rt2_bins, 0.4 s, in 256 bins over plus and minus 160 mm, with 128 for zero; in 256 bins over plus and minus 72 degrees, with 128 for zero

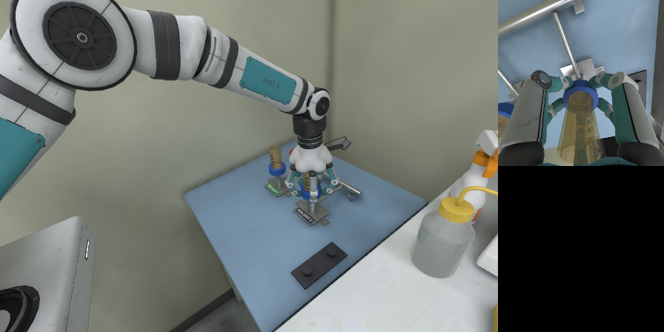R 703 84 96, 0 0 -100, -94 -35 0, 54, tips 0 -35 146, 33 -11 146, 20 28 147, -21 29 146, -34 -11 146. Base. Camera 385 -306 538, 30 78 -56, 87 -46 -17

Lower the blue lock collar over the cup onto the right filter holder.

0 128 128 128 128 128 177 160 128 125 128 131 126 128 130 131 129 126 131 129 124 127 129 128 128 128
